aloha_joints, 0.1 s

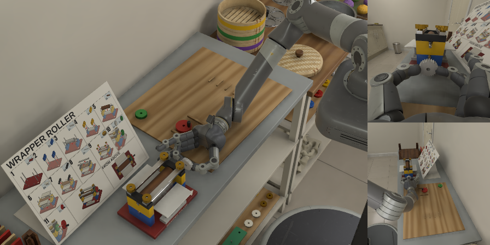R joints 46 102 43 101 30 45 -86, 500 279 53, 12 99 -8, 99 -12 0, 31, tips 0 -29 158, 30 95 176, 0 25 159, -30 94 176. Torso joints 912. Base. Camera -48 1265 1397, 34 -61 -71, -88 -47 -2
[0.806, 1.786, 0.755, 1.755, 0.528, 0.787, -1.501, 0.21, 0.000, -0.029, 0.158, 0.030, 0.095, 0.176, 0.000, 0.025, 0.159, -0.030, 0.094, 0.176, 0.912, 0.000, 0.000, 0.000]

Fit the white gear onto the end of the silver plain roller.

[0.800, 1.791, 0.760, 1.752, 0.533, 0.780, -1.500, 0.10, 0.000, -0.019, 0.154, 0.030, 0.095, 0.176, 0.000, 0.010, 0.152, -0.030, 0.094, 0.176, 0.912, 0.000, 0.000, 0.000]
